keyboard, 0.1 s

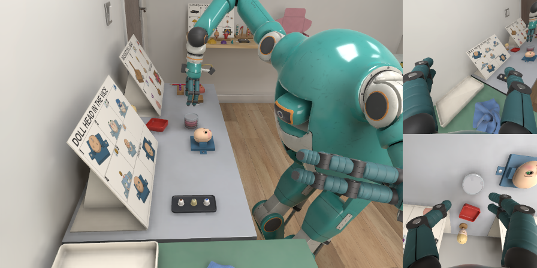R -31 465 1095, -11 99 1, 22 3 -98, 69, tips 0 -44 146, 12 42 147, -12 42 147. L 165 227 329, -84 7 54, 51 42 75, 126, tips 0 75 145, 12 -74 147, -12 -74 147. Base. Camera 1346, 2 50 87, 100 -3 0

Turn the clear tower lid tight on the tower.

R> a13 r16 w6 i2 q8 j2
